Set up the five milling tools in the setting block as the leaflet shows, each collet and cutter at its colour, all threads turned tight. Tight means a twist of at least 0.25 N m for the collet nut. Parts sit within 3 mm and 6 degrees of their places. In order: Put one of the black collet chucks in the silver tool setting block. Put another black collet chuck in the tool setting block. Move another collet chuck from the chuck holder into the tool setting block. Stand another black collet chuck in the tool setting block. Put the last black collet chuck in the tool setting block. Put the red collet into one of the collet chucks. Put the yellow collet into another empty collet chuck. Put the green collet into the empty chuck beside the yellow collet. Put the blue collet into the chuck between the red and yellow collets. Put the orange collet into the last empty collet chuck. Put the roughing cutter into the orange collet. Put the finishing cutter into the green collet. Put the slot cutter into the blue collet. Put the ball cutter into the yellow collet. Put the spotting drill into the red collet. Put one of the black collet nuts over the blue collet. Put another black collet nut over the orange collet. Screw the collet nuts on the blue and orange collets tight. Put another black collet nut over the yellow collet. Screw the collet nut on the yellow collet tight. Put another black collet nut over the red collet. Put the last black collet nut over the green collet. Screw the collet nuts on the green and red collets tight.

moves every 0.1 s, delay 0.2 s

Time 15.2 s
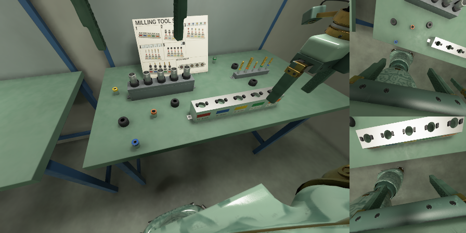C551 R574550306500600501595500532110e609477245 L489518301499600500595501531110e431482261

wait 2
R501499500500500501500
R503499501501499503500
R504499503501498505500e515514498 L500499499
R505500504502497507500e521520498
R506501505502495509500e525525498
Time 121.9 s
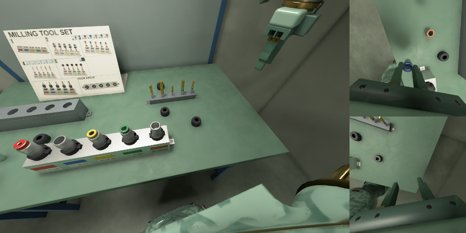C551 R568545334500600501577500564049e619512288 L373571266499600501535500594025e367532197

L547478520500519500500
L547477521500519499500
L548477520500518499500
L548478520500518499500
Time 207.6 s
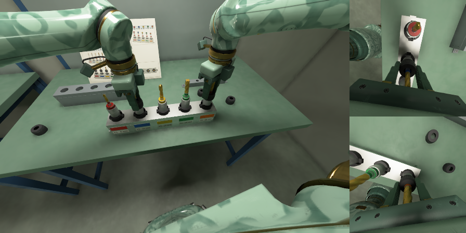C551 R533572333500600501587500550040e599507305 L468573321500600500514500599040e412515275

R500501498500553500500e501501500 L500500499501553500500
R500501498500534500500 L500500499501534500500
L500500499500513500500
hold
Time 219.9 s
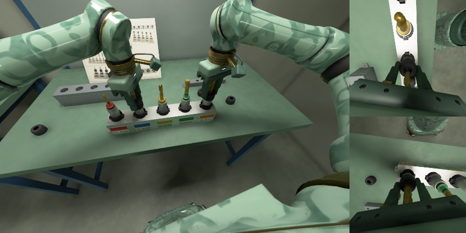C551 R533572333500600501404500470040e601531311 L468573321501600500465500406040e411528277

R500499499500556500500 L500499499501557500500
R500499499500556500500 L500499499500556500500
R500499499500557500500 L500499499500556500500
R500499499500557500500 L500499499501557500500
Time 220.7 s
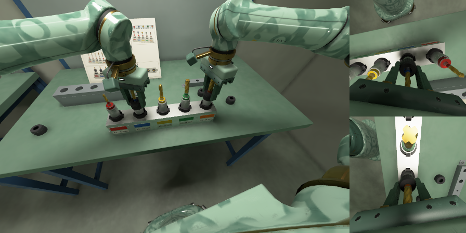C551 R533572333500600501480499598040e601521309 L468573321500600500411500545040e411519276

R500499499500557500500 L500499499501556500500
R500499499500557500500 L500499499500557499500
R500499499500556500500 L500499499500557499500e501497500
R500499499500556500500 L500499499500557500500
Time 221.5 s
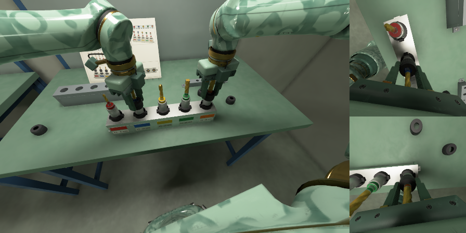C551 R533572333500600501600500510040e600510306 L468573321500600500553500585040e412514275

R501499499500512500500
L500499499500502500500
hold
R500499499500500500514 L500499499500500500514
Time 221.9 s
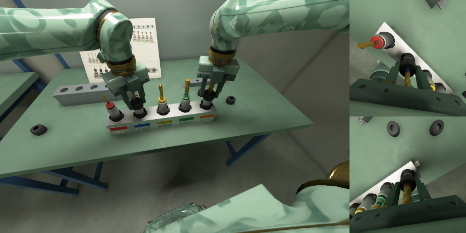C551 R533572333500600501598500480040e599508305 L469573321500600501576500565040e413513274

hold
hold
L500499500
R500500500500496500500 L500499500500496500500
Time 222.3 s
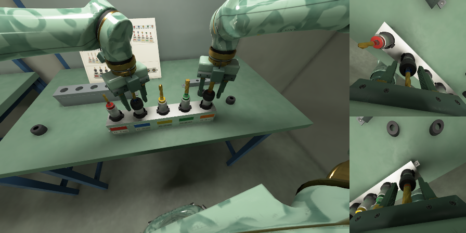C551 R533572333500600501598501480054e599508305 L468573321500600501576500565054e413513274

R500500500500477500500 L500499499500477500500
R501499500500456500500e503508502 L500500499499456500500
R500499499500445500500 L500500500499445499500
R500499499500443500500 L500500500500444500500
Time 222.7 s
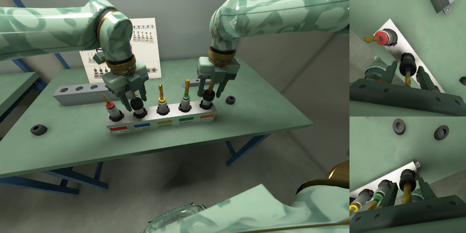C551 R533572333500600501599500513054e600510306 L468573321500600500551500586054e413514275

R500500499500443500500 L500499499500444500500e497508501
R500500500500444500500 L501499499500443500500
R500500500500444500500 L500500500500443500500
R500500499500444500500 L500500500500444501500
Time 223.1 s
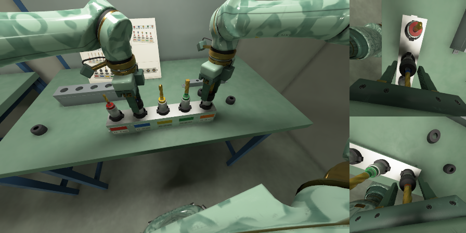C551 R533572333500600501557500582054e601516308 L468573321501600500470500595054e412517275

R500500499500444500500 L500500499500444500500
R500499499501443500500 L500499499500443500500
R500499500501443500500 L500499499500443500500
R500500500500444500500 L500500499500444500500e500511503
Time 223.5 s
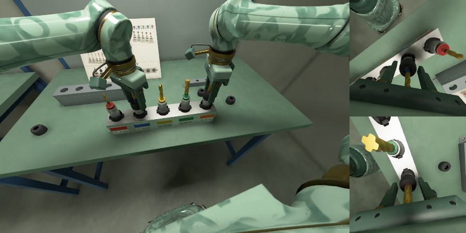C551 R533572333500600501477499597054e601521309 L468573321500600500409500542054e411520276

R500500499500444500500 L500500499500444500500
R500500499500443500500 L500500500500443500500
R500499499500443500500 L500499500500443500500
R501499499500444500500 L501500499499444500500
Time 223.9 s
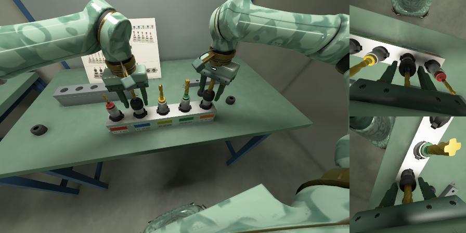C551 R533572333500600501413499548054e601527310 L468573321501600501408501461054e411524276

R500500500500444500500 L500500499499444500500
R500500500500443500500 L500500499500443501500
R500500499500443500500 L500500499500443501500
R500499499500444500500 L501499500500444500500e501514502
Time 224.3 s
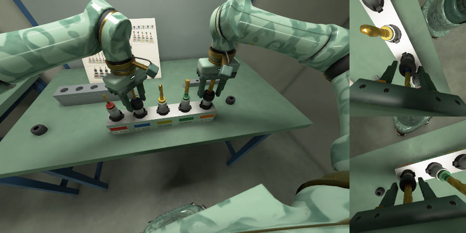C551 R533572333500600501405500468054e600533311 L468573321500600500467500406054e411528277

R500499499500444500500 L500500500500444500500
R500500500500444500500 L500500499500444500500
R500500499500444500500 L500499499500443500500
R500500499500447500500 L500499499500447500500
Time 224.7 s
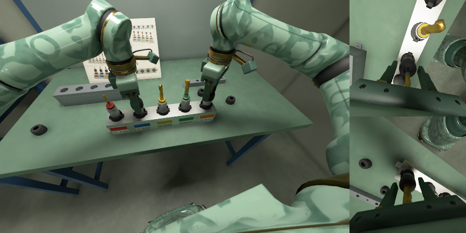C551 R533572333500600501460501408054e599538312 L468573321500600500548500412054e411533278

R500500499500466500500 L500500500500467500500
L500500499500488500500
hold
hold
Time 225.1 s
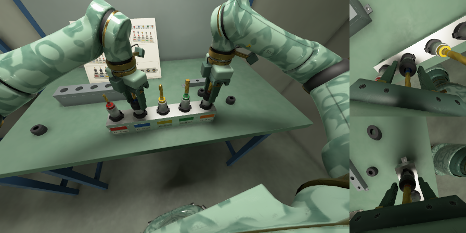C551 R533572333500600501510501401054e598542312 L468573321500600500585500447054e412536278

R500499500500500500460 L500500500500501500460
R500499500500500500460 L500500500500500500460
R500499499500500500460 L500499499500500500460
R500499499500500500490 L500499499500500500490
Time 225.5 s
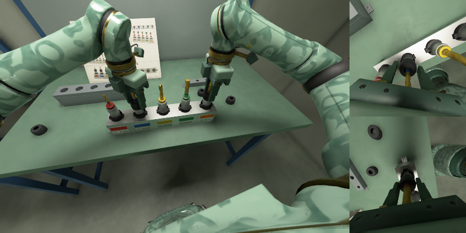C551 R533572333500600501510501401040e598542313 L468573321500600500585500447040e412536278

R500499499500500500490 L500499499500500500490
R500499499500500500490 L500499499500500500490
R500499499500504500500 L500499499500504500500
R500499499501522500500 L500499499500522500500
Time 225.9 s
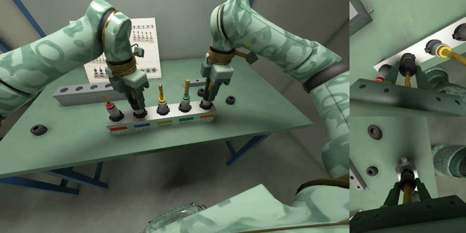C551 R533572333500600501510501401040e598542313 L468573321500600501585500447040e412536278

R500499499501541500500 L500499499500541500500
R500500499500551500500 L500499499500551500500
R500500499500553500500 L500499499499553500500
R500500499500553500500 L500499499500553500500
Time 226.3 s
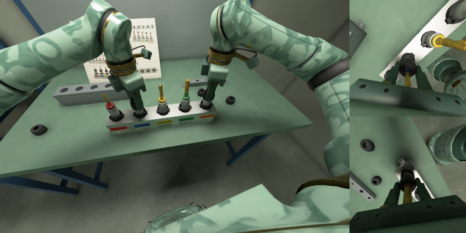C551 R533572333500600501461501408040e599538312 L468573321500600501548501412040e411533278

R500500499500553500500 L500499499500553500500
R500499499500553499500 L500499499500553500500
R500499499500553499500 L500499499500553501500e500493499
R500500499500553500500 L500499499500553501500
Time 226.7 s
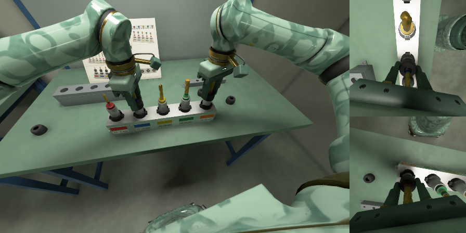C551 R533572333500600501407500463040e601532311 L468573321501600500472500404040e411528277

R501500499500553500500 L500499499500553500500
R501500499500552499500 L500499499500552500500
R500500499500552499500 L500499499501553500500
R500500499500553500500 L500499499501553500500
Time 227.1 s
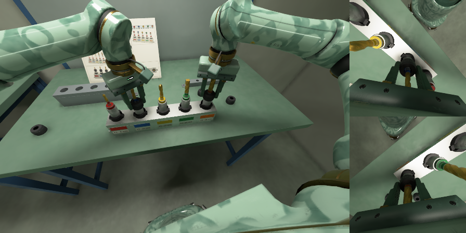C551 R533572333500600501408499539040e601527310 L469573321501600500413500451040e411524277

R500500499500553500500 L500499499500553500500
R501500499500553500500 L500499499500553500500
R501500499500553500500 L500499499501553500500
R501500499500553500500 L500499499501553500500
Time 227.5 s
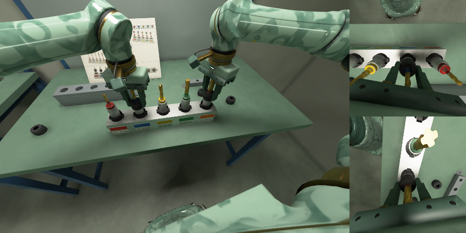C551 R533572333500600501462499592040e601522309 L469573321500600500404500527040e411520276

R500500499500553500500 L500499499500553500500
R500500499499553500500 L500499499500553500500
R501500499500553500500e497483496 L500499499500553500500
R501500499500553500500 L500499499500553500500
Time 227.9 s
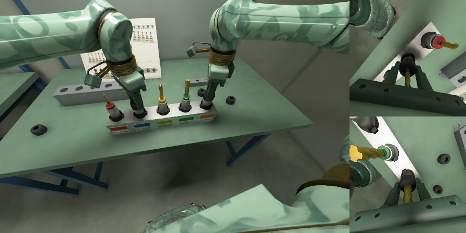C551 R533572333500600501538499593040e601518308 L468573321500600500450500587040e412517275

R501500499500553500500 L500499499500553500500
R500499499499553500500 L500499499500553500500
R500499499500550500500 L500499499500550500500
R500499499500533500500 L501499499500533500500
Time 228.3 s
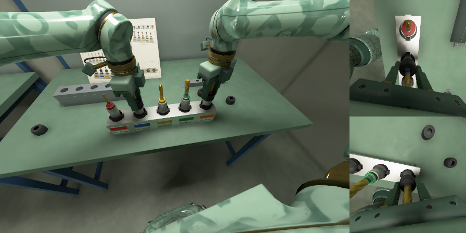C551 R533573333500600501591500541040e600511306 L468574321500600500525500597040e412515275

R500499499500514500500 L500499499500513500490
L500499499500504500490
L500499499500502500490
hold
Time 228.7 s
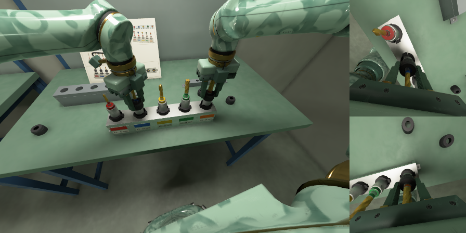C551 R533573333500600500599500513040e600509306 L468574321500600500550500586040e413514275

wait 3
R500499500501518500500 L500499499500520500500
R500499500501533500500 L500499499500534500500
R501499499500526500500 L500499499500527500500
R501499499500512500500 L500499499500511500500
hold
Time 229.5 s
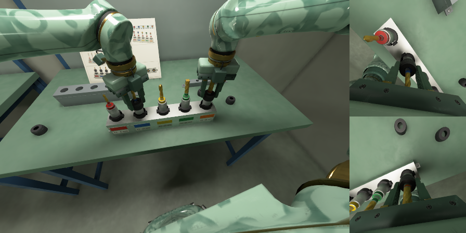C551 R533573333500600501599500486041e599507305 L468574321500600500573500569040e413513274

hold
hold
R500499499500501500518 L501499499500501500518
hold
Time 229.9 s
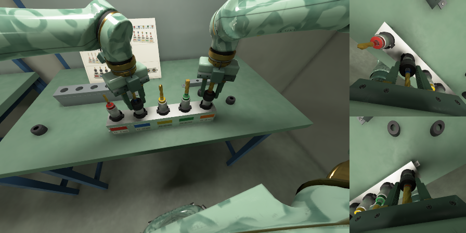C551 R533573333500600501598500482040e599507305 L468574321500600500575500566040e413513274

hold
L500500499
R500500500
hold
hold
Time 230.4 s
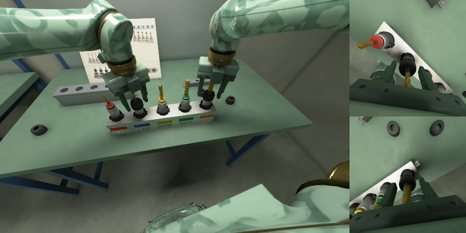C551 R533573333500600501598500481058e599507305 L469574321500600500576500565058e413513274

R500489499 L500488500
R500477499 L500475500
R500463500e500491495 L500459499e504482494
R500454500e498488494 L498451497
R501449503500497500500 L487455492500498500500
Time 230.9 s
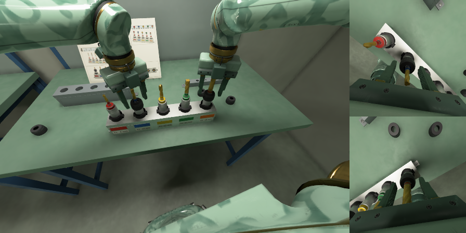C551 R533567333500600501598500481058e599504303 L468567321500600500576500565058e414508273

R500454507500491500500e494487496 L474466484500496500500
R500484517500479499500e495509509 L461480476500494500500
R502519528500467499504 L454491472499492500500
R504539534500462499500 L452497471499492500500
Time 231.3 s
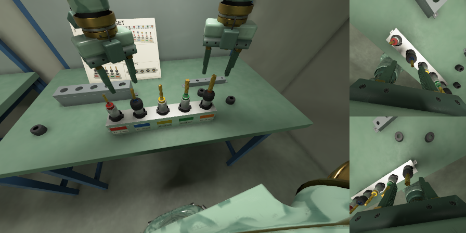C551 R533547335499600502600501490058e597501303 L461550317500600501573499568058e406501265

R504543533500462500500 L452497470499492500500
R504543530500463500500 L451497468499492500500
R503544530501463500500 L451497469499492500500
R503545532501463500500 L451497470499492501500
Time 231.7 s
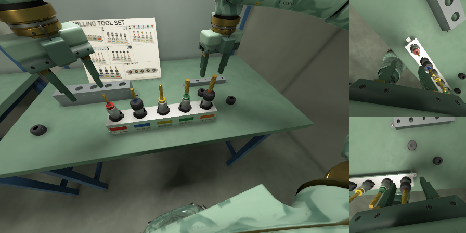C551 R534562348500600500590500543062e595516311 L441548305501600501565499576058e389501249

R503544532501463500500 L452497470499491501500
R504543531501463500500 L452497469499491501500
R503541528501465500500 L451497469499492500500
R503534523501472500500 L451497470499492500500
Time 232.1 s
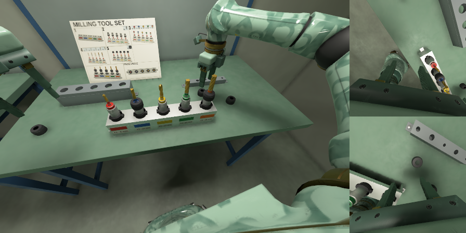C551 R536581362500600500555500583062e590530316 L420546292501600501555499584058e377504231

R502524516502480501500 L451497470499492501500
R501513509502489501500 L452497470499492501500
L454497471499492501500
L462498476499494501500
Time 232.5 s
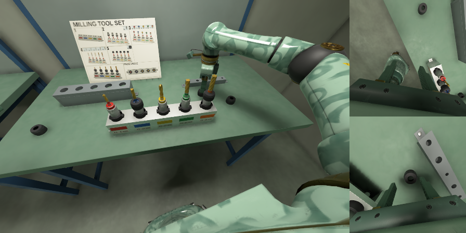C551 R537593371500600500522500598062e587538318 L399545280501600501545499589058e371510213

L472499483499496501500
L485499491
hold
L499500499500499501500
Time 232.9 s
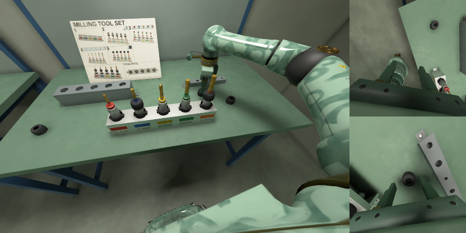C551 R537594371500600501520499598062e587538318 L385544272501600500538499593058e370514204

hold
hold
hold
hold
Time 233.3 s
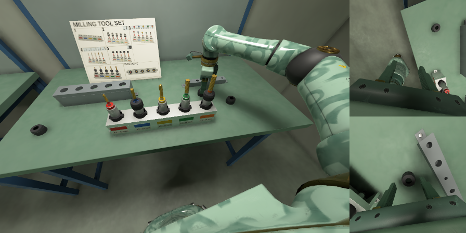C551 R537594371500600501521499598062e587538318 L384544271500600500537500593058e369514204

hold
hold
L500499500
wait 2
L500500500
hold
R501504500
R501511501
R501517501
R501519501
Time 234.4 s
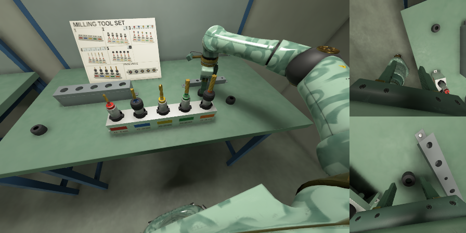C551 R537595371500600501520499598062e587539318 L384544272500600500537500593058e370514204

R501515500
hold
R500501499500500499500
hold
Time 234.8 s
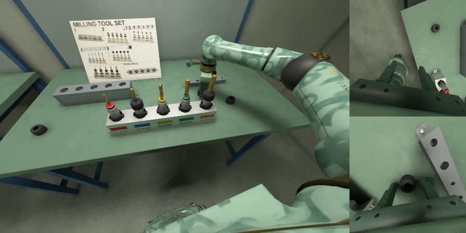C551 R537602372500600501520499598062e586543318 L384544272500600500537500593058e370514204

R501499500500500500460
R501499500500500500460
R500499499500500500460
R500499499500500500490
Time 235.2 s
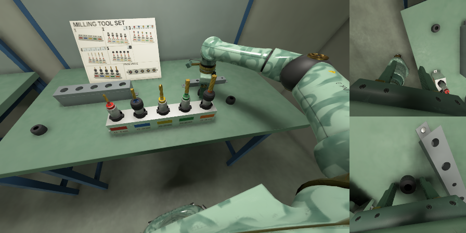C551 R537602372500600501520499598041e586542318 L384544272500600500537500593058e370514204

R500499500500500500490
R500499500500500500490
hold
hold
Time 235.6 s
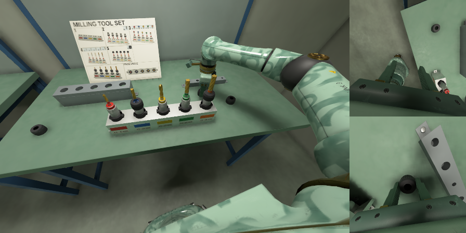C551 R537602372500600501520499598040e586542318 L384544272500600500537500593058e370514204

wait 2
R500489499
R499477498500497500500
R495464494500488500500
R490456490500477500500
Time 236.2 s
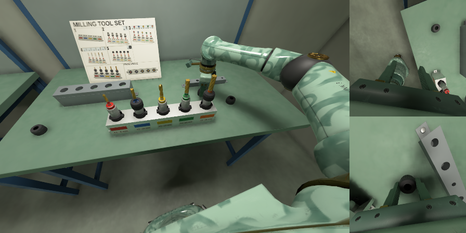C551 R537599372500600501520499598040e586540318 L384544272500600500537500593058e370514204

R483457484500464500500
R479464479499454500500
R477472477499450500500
R477477477500450500500e493492502
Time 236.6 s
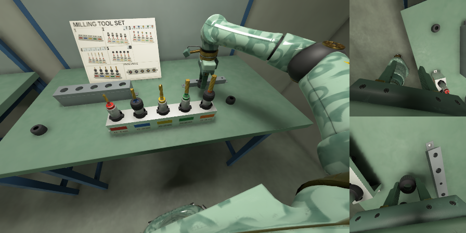C551 R532583367500600501480499598040e586534319 L384544272500600500537500593058e370514204

R477479477500450500500
R477479477499450500500
R477480477499450500500
R477480478500450500500
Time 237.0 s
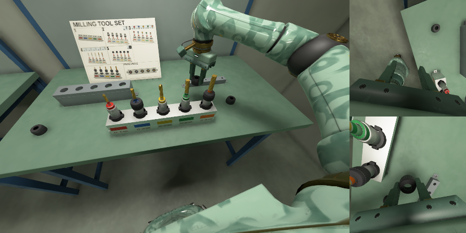C551 R522573357500600501419499559040e582532320 L384544272500600500537500593058e370514204

R478480477500450500500
R478480477500450500500
R478480477500450500500
R477480478499450500500e482487502
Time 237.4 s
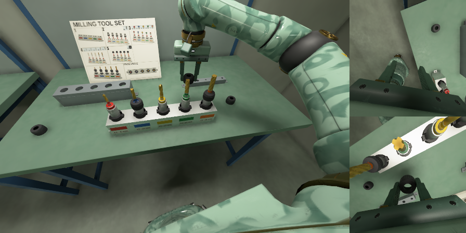C551 R512565348500600502401500488040e576531321 L384544272500600500537500593058e370514204

R477480478499450500500e484481500
R478479477500451500500e484480499
R478479477500451500500e483479498
R478480477500450500500e480481498
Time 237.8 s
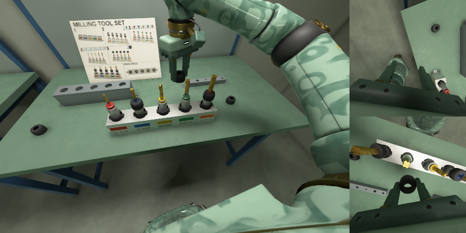C551 R502557338500600501435501424040e568524322 L384544272500600500537500593058e370514204

R478481478499451500500e480482497
R479483479499454500500e479490498
R485494484500465500500e483503501
R491506490500478501500e490512503
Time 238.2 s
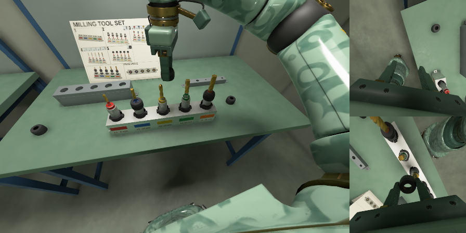C551 R493549329501600501502501400040e560517321 L384544272500600500537500593058e370514204

R496507496500489501500e497508502
R499502498
R501499499500500500500
hold
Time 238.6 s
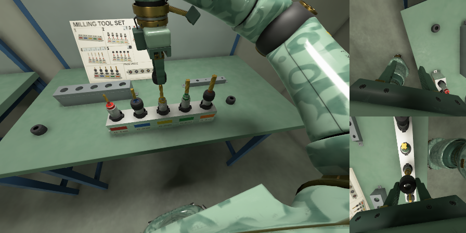C551 R489549325500600501531501405040e557520321 L384544272500600500537500593058e370514204

hold
hold
R500499499
hold
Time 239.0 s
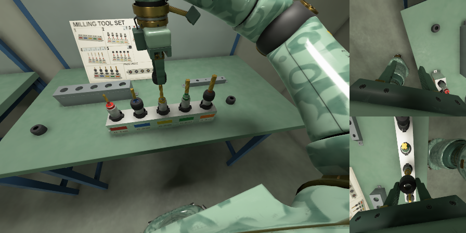C551 R489549325500600501530501405040e558520321 L384544272500600500537500593058e370514204

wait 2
R501507499
R501515499500500499500
R501521500
R501524500499500500500
R501527499
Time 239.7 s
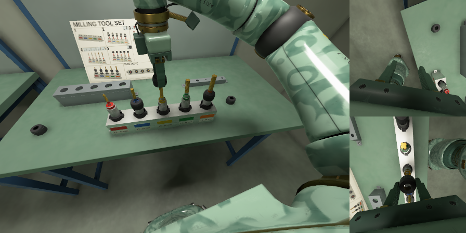C551 R490554325501600501530501405040e558524322 L384544272500600500537500593058e370514204

R501529499
R500526499
R500522499
R500516499
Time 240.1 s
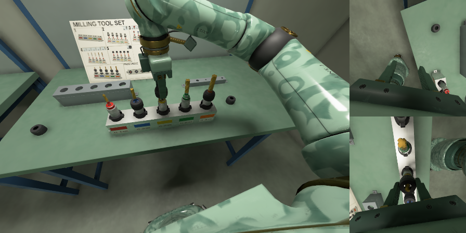C551 R490566325500600500530500405040e559534323 L384544272500600500537500593058e370514204

R500512499
R500506499
hold
R500502499500500500500
